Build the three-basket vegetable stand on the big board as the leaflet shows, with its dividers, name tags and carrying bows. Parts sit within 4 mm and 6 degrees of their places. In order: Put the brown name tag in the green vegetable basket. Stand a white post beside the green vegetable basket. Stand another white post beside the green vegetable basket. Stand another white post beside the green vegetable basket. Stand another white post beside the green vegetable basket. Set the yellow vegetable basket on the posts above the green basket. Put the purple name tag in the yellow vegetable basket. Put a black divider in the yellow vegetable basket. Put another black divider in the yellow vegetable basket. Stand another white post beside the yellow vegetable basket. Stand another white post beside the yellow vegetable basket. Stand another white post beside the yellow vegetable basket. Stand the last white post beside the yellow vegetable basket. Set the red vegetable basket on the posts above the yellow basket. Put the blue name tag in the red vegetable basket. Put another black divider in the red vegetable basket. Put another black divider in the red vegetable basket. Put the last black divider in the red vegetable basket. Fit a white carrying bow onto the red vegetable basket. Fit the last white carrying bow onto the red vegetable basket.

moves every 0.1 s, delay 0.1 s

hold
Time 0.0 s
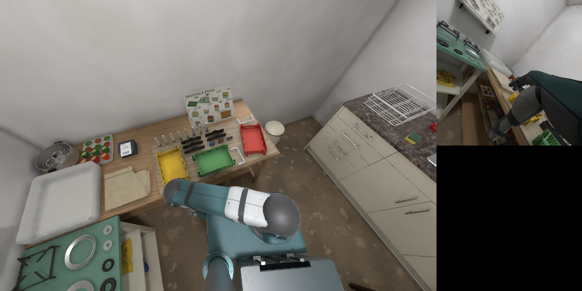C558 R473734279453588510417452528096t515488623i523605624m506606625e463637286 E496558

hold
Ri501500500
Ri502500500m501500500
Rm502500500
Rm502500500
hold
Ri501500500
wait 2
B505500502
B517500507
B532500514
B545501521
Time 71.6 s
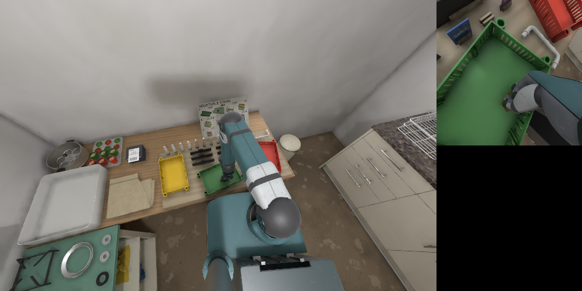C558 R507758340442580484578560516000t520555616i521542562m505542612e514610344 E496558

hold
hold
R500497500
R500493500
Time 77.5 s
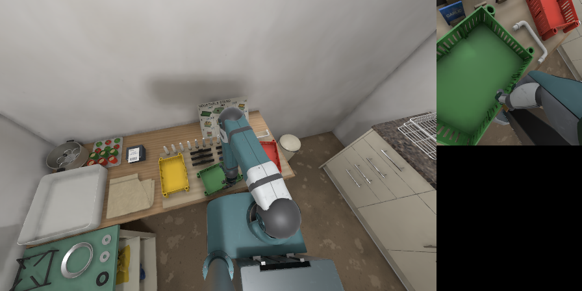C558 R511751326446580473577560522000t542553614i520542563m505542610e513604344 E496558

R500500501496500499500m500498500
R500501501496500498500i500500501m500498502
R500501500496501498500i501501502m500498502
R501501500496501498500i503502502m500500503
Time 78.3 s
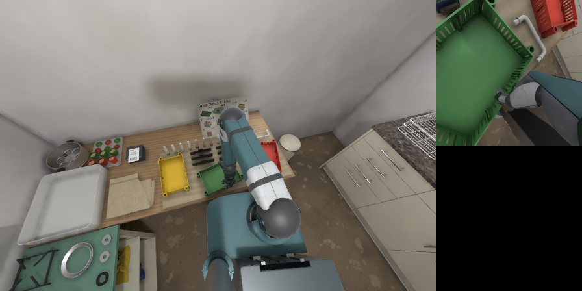C558 R511751326449578464579559515000t542553614i523544565m505542614e513605344 E496558

R503500501497501499500i497497497m500503498
R504500502498502499500i497495497m500501497
R505500502498502499500i497496498m500498496
R505500502498502499500i499499501m500497499
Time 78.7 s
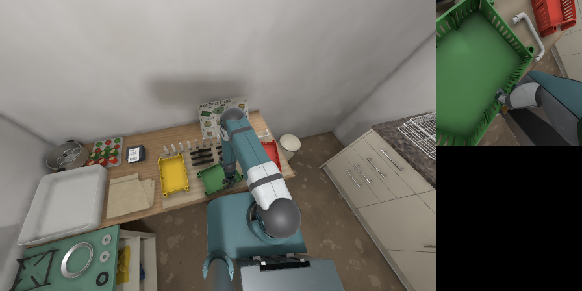C558 R512751326449577462580558511000t542553614i520539561m505544611e515605345 E496558

R505499502498502500500i501502502m500495501
Rm501493499
R501500500500501500500i501502501m501494500
Rm500500501
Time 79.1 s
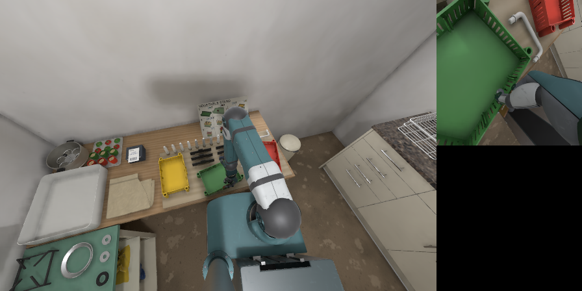C558 R514751327449577462581558508000t542553614i520541563m506537611e517605345 E496558

Ri500501501m499505502
Rm499507501
Rm499504500
Rm500500499
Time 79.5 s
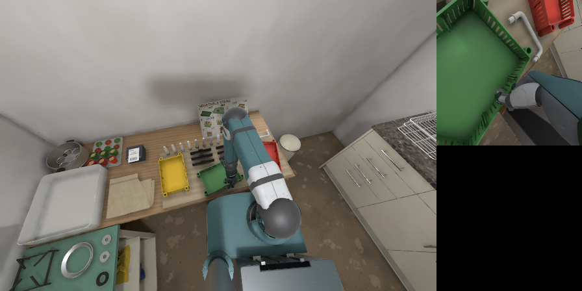C558 R514751327449577462581558508000t542553614i520542564m505543612e517605345 E496558

hold
R501498498
R502497496m500499500
hold
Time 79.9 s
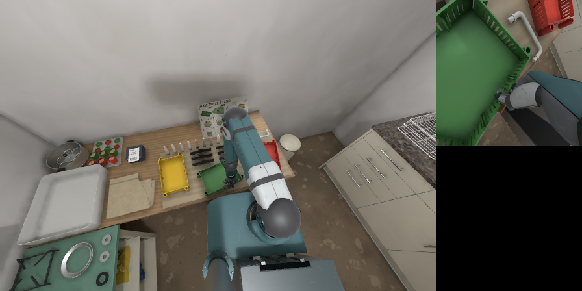C558 R514751326449577462581558508000t542553614i520542564m505542612e517605345 E496558

hold
hold
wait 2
R500489500
R500478500
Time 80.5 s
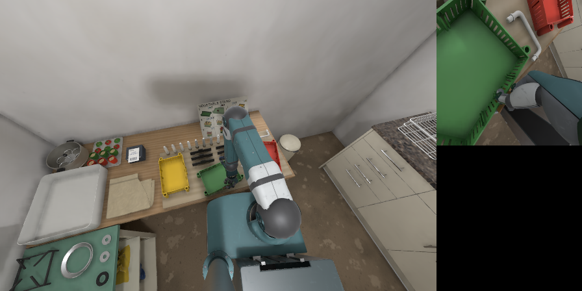C558 R514751326449577462581558508000t542553614i520542564m505541612e517604345 E496558

R500472500
R501471500
R501472500
R501476500
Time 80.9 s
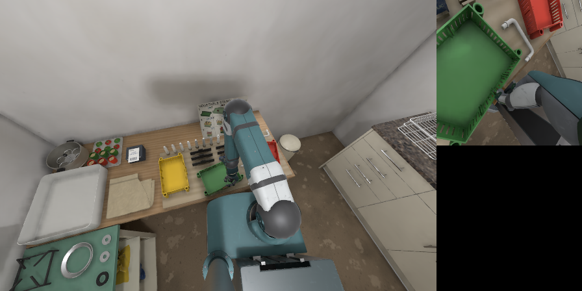C558 R514738326448577462581558508000t542553614i520542564m505541612e518590343 E496558

R501486500
hold
hold
R500500500
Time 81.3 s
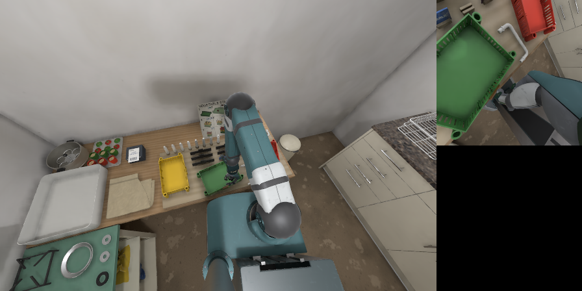C558 R514733326449577462581558508000t542553614i520542564m505541612e518587342 E496558

Ri500499500
Rt500494504i500495512m500503503
Rt493476511i500500540m499518510
Rt487455512i502530558m500538514
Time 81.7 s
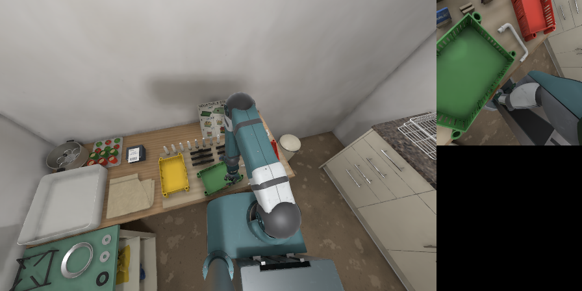C558 R514733326449577462581558508000t541545619i520536580m505547616e518587342 E496558

Rt478450507i504562546m501546510
Rt482459499i503558520m502542503
Rt487475496i501534501m502529500
Rt493488497i500515497m501516499
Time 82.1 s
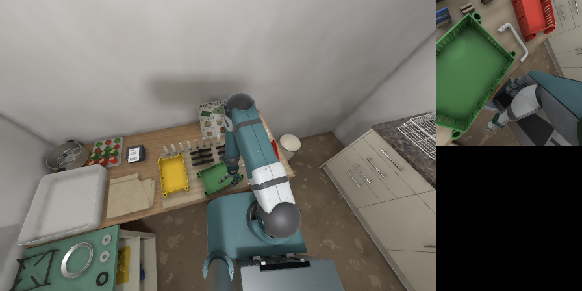C558 R514733326449577462581558508092t519493625i524599626m506600626e518587342 E496558

hold
R501500500500499500500t498508501i500496500m500495499
R503500502500495502500t499513501i500486501m500489500
R505501504501489504500t499514501i500486501m500489500
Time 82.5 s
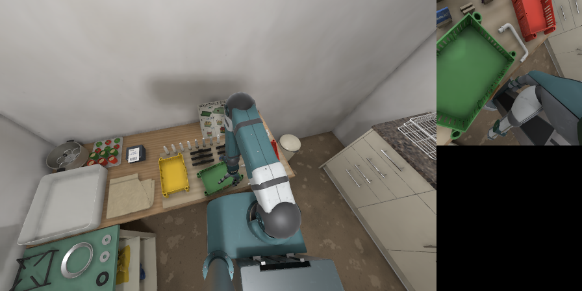C558 R515733326449576460580559511087t515496625i524597626m507600625e519587342 E496558

R508501506502483506500t500511500i500489500m500488500
R510501508502478507500t500511500i500490500m500488500
R511502508503476508500t500511500i500490500m500488500
R510502508503475507500t500511500i500489500m500488500
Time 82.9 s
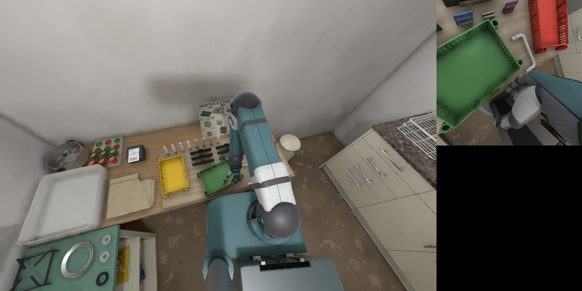C558 R519734329455573448566566535058t515510625i524583626m507585626e525587344 E496558

R509501507503475506500t500510500i500489500m500488500
R509501507503475506500t500509500i500488500m500488500
R509502507504475505500t500509500i500494500m500489500
R509502507504475505500t500503500i500494500m500494500
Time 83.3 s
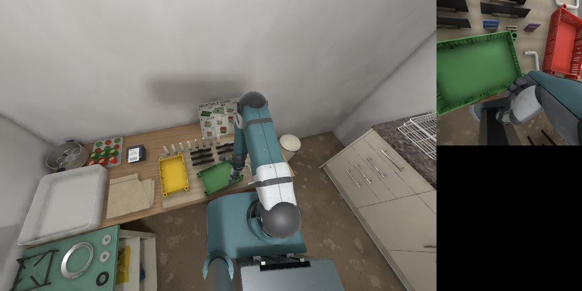C558 R524734331471572437542569559033t515522625i524569626m507570626e530588345 E496558

R508502507503475504500t500504500m500497500
R508502506503474504500t500502499i500497499m500498499
R508502505504474503500t500507499i500496499m500496499
R508503505504475503500t500502500i501500500m500499500
